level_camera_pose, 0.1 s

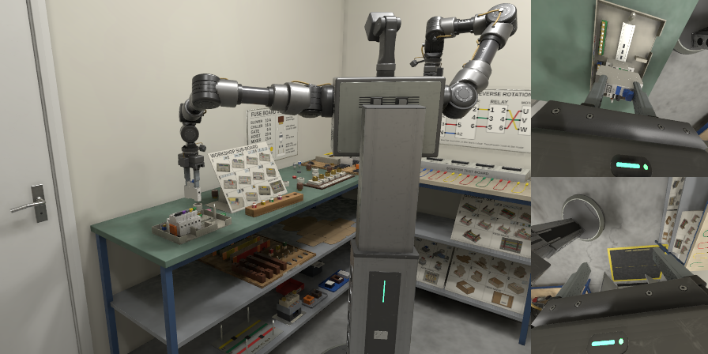R 716 105 1793, 0 100 0, 53 0 85, 110. L -305 442 1594, 0 100 0, 76 0 -65, 44. Base. Camera 635, 0 25 97, 100 1 0
R679526698500600500553500585110 L424610649500600500576500435044 B500500500

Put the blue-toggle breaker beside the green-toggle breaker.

L425612649500600500576500435034
